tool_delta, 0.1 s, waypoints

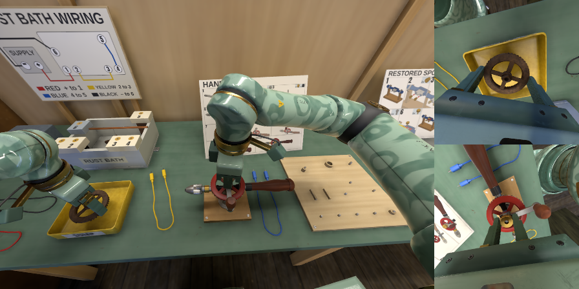R 28 329 215, -1 100 0, -13 0 -99, 26. L -357 409 185, -1 100 -1, -93 0 37, 91. Base. Head -12 44. Camera 475, 0 70 72, 100 0 0

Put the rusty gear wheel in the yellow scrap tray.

R500500500500500499514 L500501510500500500490 B500500500 E501500
